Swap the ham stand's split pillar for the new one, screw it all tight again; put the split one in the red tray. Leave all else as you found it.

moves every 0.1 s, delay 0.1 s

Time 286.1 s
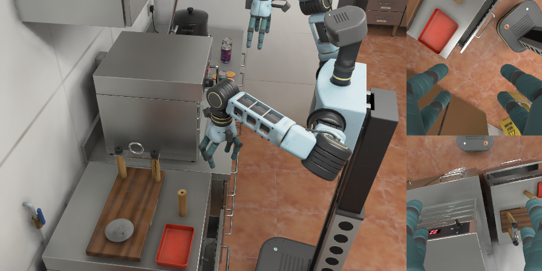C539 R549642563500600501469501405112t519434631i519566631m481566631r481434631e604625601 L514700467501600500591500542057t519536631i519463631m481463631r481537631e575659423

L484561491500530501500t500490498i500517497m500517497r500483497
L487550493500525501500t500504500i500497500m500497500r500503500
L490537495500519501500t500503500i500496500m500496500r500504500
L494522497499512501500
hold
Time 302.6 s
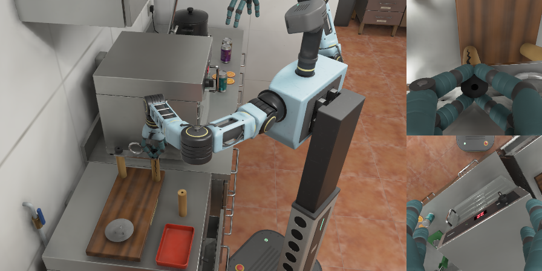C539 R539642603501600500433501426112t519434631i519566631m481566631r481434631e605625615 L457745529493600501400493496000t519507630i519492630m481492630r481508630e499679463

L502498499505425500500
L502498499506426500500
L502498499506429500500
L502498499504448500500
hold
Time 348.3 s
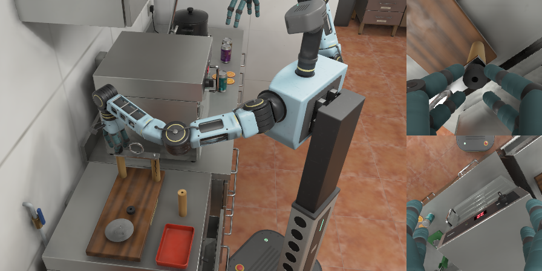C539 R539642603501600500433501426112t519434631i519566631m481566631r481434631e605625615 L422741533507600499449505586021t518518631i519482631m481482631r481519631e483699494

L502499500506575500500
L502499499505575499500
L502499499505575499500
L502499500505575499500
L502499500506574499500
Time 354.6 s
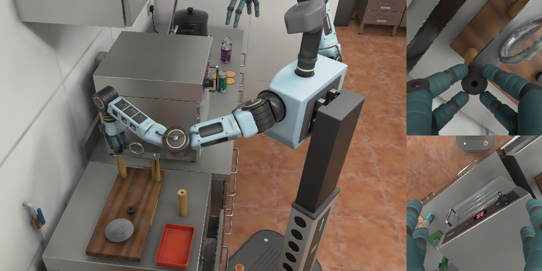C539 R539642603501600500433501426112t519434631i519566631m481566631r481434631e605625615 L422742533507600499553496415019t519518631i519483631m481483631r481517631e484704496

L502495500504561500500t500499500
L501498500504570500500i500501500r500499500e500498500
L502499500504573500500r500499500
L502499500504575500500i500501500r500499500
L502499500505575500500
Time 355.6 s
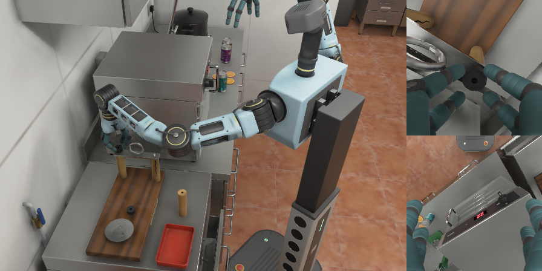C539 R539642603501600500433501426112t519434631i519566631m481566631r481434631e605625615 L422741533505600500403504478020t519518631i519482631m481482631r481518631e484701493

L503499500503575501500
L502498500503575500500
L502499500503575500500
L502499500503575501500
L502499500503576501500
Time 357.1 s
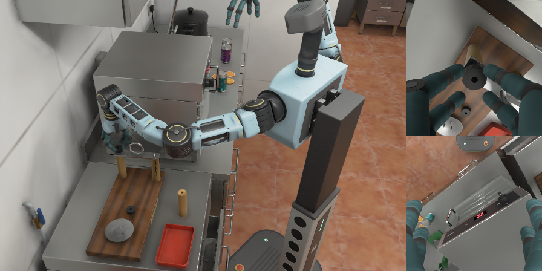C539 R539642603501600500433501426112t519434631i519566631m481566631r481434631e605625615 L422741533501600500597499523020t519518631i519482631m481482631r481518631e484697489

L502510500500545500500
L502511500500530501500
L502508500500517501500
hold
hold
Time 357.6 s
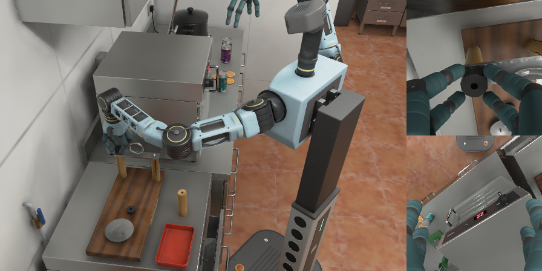C539 R539642603501600500433501426112t519434631i519566631m481566631r481434631e605625615 L422745533500600500596500472020t519518631i519482631m481482631r481518631e484698488

hold
hold
L502499500500499500500t500495500i500505500m500504500r500495500
L502499500501498500500
L502499500501496500500m500504500r500495500
L502499500500493500500t500495500i500505500m500504500r500495500
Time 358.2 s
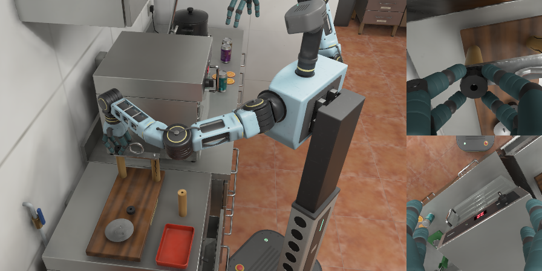C539 R539642603501600500433501426112t519434631i519566631m481566631r481434631e605625615 L422745533500600500596500471013t519514631i519485631m481484631r481515631e485698488

L502499500500483500500t500501500i500505500m500504500r500495500
L502499500500471500500t500501500m500505500r500495500
L501499500500454500500i500505500m500499500r500495500
L502499500500440500500i500505500r500494500
L502499500500431500500i500506500
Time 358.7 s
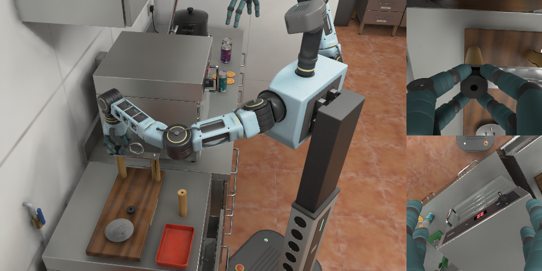C539 R539642603501600500433501426112t519434631i519566631m481566631r481434631e605625615 L422745533500600500600500507008t519514631i519490631m481487631r481510632e485698488

L502499500500427500500t500498499i500503498m500503499r500496498
L502499500500426500500t500495498i500508496m500509497r500491496
L502499500500425500500t500492497i500513493m500514495r500487493
L502499500500425500500t500492497i500515493m500513495r500485493
L502498500500425500500i500514494
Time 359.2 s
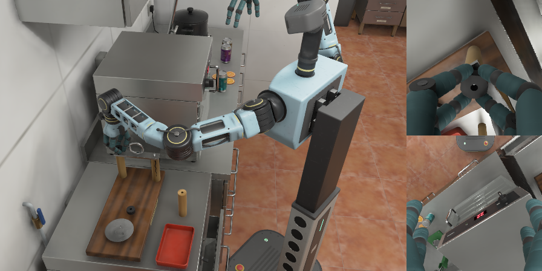C539 R539642603501600500433501426112t519434631i519566631m481566631r481434631e605625615 L422745533500600500547500588002t519510630i519492631m481491630r481508631e485699489

L502498500500425500500i500513494
L502498500500425500500m500510496
L502498500500425500500e500506504
L502498500500425500500
L502498500500426499500
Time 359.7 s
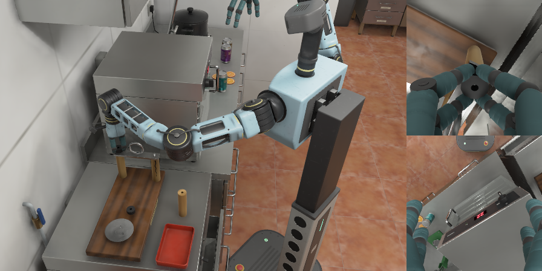C539 R539642603501600500433501426112t519434631i519566631m481566631r481434631e605625615 L422745533500600501448499585001t519509629i519492631m481492630r481508631e485701489

L502498500500426499500
L502498500499425499500
L502498500499425500500
L502498500499425500500
L502498500500425500500
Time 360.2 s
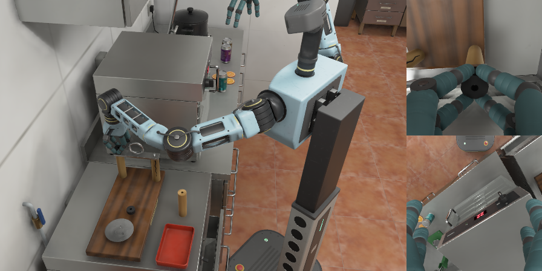C539 R539642603501600500433501426112t519434631i519566631m481566631r481434631e605625615 L422745533500600500400500499000t519509629i519492631m481492630r481508631e485702490

L502498500500425500500
L502498499500425500500
L502498499500425500500
L502498499500425500500
L502498499500426499500
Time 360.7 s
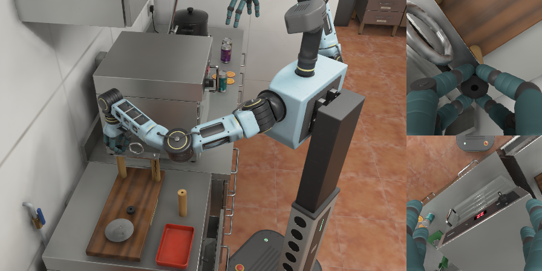C539 R539642603501600500433501426112t519434631i519566631m481566631r481434631e605625615 L422745533500600501450500413000t519509629i519492631m481492630r481508631e485704490

L502498499500426499500
L502498500500425499500e500507508
L502498500500429500500
L502497500500448500500
L502497500
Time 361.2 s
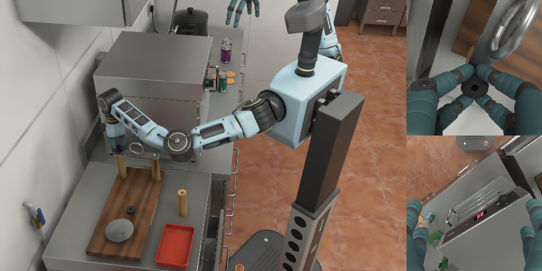C539 R539642603501600500433501426112t519434631i519566631m481566631r481434631e605625615 L422744533500600501547500412000t519509629i519492631m481492630r481508631e485706492

L502497500500488500500
hold
L502498500
hold
hold
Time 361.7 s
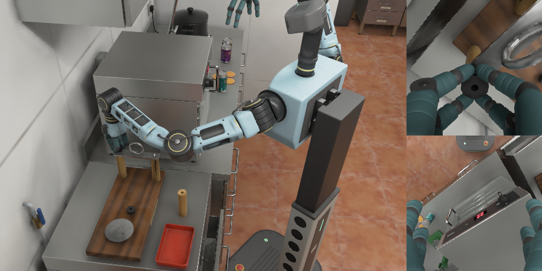C539 R539642603501600500433501426112t519434631i519566631m481566631r481434631e605625615 L422744533500600501562500421000t519509629i519493631m481492630r481508631e485706492

hold
L502490500
L502480499
L502469497500501500500
L501464492500502500500
L499468476500505500500
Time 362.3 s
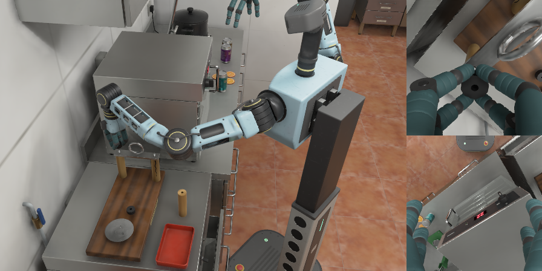C539 R539642603501600500433501426112t519434631i519566631m481566631r481434631e605625615 L422736532500600501561500421000t519509629i519493631m481492630r481508631e484703493

L498476459500508500500
L503489444500511500500
L511501436500514500500
L523512436500515500500
L531521442499516500500
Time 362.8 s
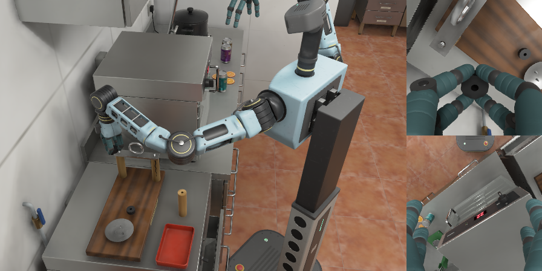C539 R539642602501600500433501426112t519434631i519566631m481566631r481434631e605625615 L424733512500600501549501413000t519509629i519493631m481492630r481508631e490699477

L532534456499515500500
L528547470499513500500
L519559484500510499500
L510567493501507499500
L504570498501506499500
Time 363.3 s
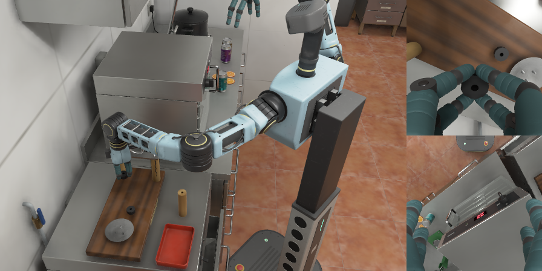C539 R540642603500600500433501426112t519434631i519566631m481566631r481434631e605625615 L433752499500600500533500406000t519509629i519493631m481492630r481508631e499685463

L502569499501505500500
L503559499500504501500
L503547499500503501500
L503532500
L503522501
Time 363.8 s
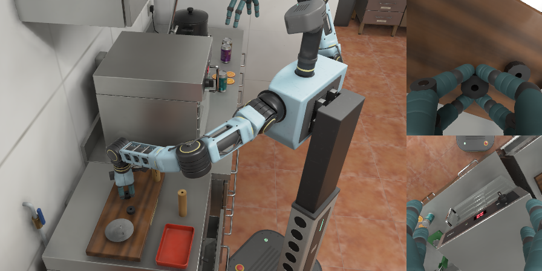C539 R539642602501600500433501426112t519434631i519566631m481566631r481434631e605625615 L433775499501600501528500404000t519509629i519493631m481492630r481508631e497695465

L502512501
hold
hold
hold
hold
Li500498500r500502500
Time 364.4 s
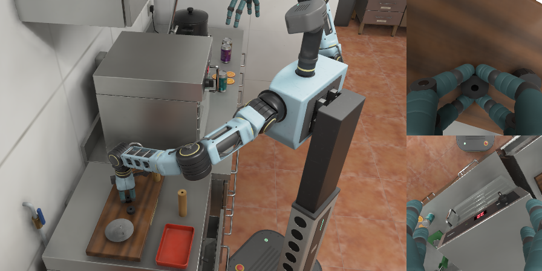C539 R539642603501600500433501426112t519434631i519566631m481566631r481434631e605625615 L433778499500600500527500404000t519509629i519493631m481492630r481508631e497697465

hold
Li500498500r500502500
Li500498500m500507497r500502500
Lt499497500i500498500m500503499r500502500
Lt499498500m500502500r500502500
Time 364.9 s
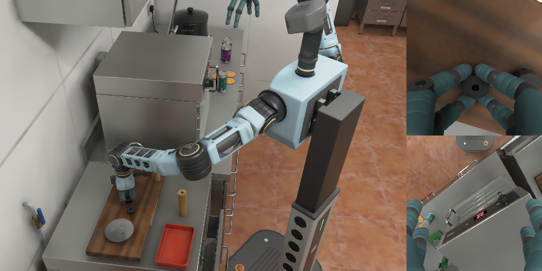C539 R539642603501600500433501426112t519434631i519566631m481566631r481434631e605625615 L433778499500600500527500404003t520508629i519489631m481495629r481512632e497697465

hold
Li500498500r500502500
Lr500502500
Li500498499
Li500498499
hold
Li500498500
Li500499500
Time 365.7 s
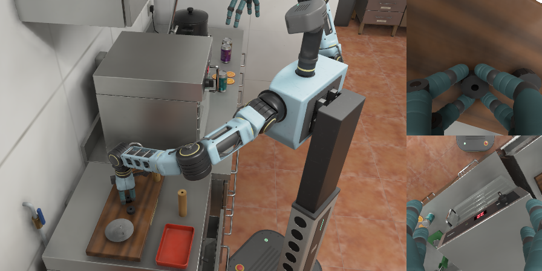C539 R539642603501600500433501426112t519434631i519566631m481566631r481434631e605625615 L433778499500600500527500404007t520508630i519485630m481494630r481515632e497697465

Lt499499500m500501500
Lt500499500i500501500m500501500
Lt500502500i500498500m500498500r500502500
Lt500504500i500496500m500496500r500505500
Lt499510500i500492500m500488500r500507499
Lt499511500i500495500m500486500r500505499
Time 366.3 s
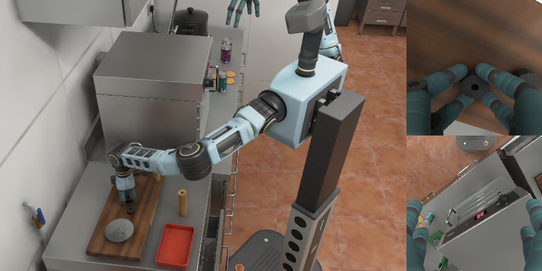C539 R539642603501600500433501426112t519434631i519566631m481566631r481434631e605625615 L433778499500600500527500404012t520511630i519483630m481491630r481517632e497697465

Lt499510501i500498500m500487500r500502499
Lt499504501i500501501m500495501
Li500501501
hold
L502494500t500499500m500501500
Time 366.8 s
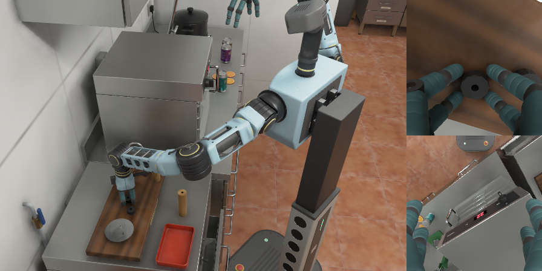C539 R539642603501600500433501426112t519434631i519566631m481566631r481434631e605625615 L433778499500600500527500404025t518521631i519480631m481479631r481521631e497697465

L502487499
L501475499
L501464499500501500500
L502452500
L502442500500502500500
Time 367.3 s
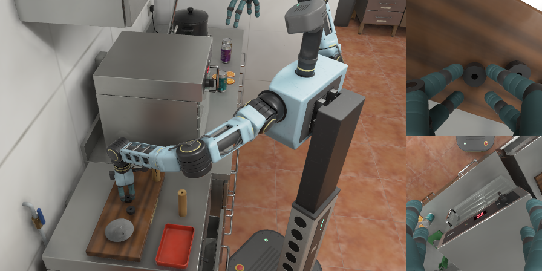C539 R539642603501600500433501426112t519434631i519566631m481566631r481434631e605625615 L433768499500600500527500404024t518520631i519480631m481480631r481521631e498691464

L502435500500502500500
L502431500500502500500
L502431501500502500500
L503431504500503500500
L505436514500506499500
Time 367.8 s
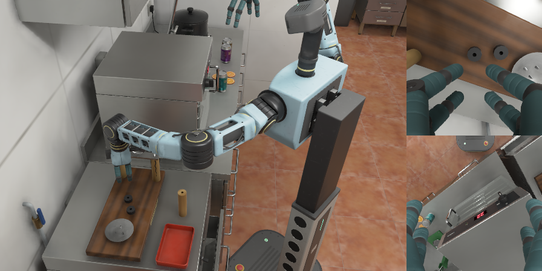C539 R539642603501600500433501426112t519434631i519566631m481566631r481434631e605625615 L433741499499600500524500403024t518520631i519480631m481480631r481521631e500681462

L508444527500509499500
L511458541500512499500
L513474553500515500500e476548534
L515486561500516500500e477532536
L516494564500517500500e479517535
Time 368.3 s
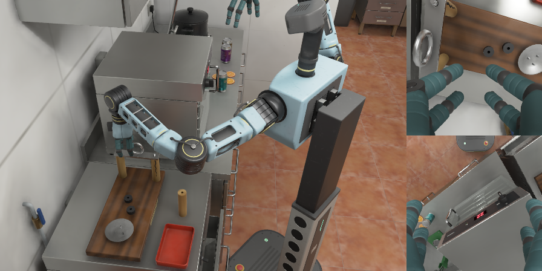C539 R539642603501600501433501426112t519434631i519566631m481566631r481434631e605625615 L436726515500600500508500400024t518520631i519480631m481480631r481521631e493695470

L514499555500516500500e484507528
L511506540500515500500e490501518
L507509523500511500500e495499509
L504507510501507500500
hold
